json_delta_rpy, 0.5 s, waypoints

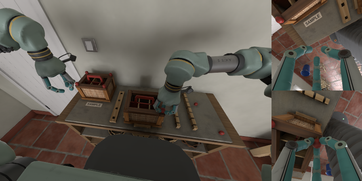R 364 -90 184, 0 0 -100, -99 17 0, 16, tips 0 -15 146, 14 8 146, -14 8 146. L 373 384 264, 0 0 -100, 0 -100 0, 26, tips 0 21 147, 18 -11 147, -18 -10 147. Base. Camera 105 13 567, 69 9 -72, 13 -99 0

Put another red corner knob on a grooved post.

{"right": {"position": {"x": 0.8, "y": -0.8, "z": -11.8}, "rotation": {"roll": 0.1, "pitch": 0.0, "yaw": 0.0}, "grip": 0.01, "thumb": {"thumb_x": 0.0, "thumb_y": 10.8, "thumb_z": -4.5}, "index": {"index_x": -12.9, "index_y": -7.2, "index_z": -7.0}, "middle": {"middle_x": 13.1, "middle_y": -7.3, "middle_z": -7.1}}, "left": {"position": {"x": 0.0, "y": -0.4, "z": 0.1}, "thumb": {"thumb_x": 0.0, "thumb_y": 0.2, "thumb_z": 0.0}, "index": {"index_x": 0.4, "index_y": -0.4, "index_z": -0.1}, "middle": {"middle_x": 0.1, "middle_y": -0.2, "middle_z": 0.1}}, "base": {"forward": 0.1, "left": 0.0, "turn_left": 0.0}}
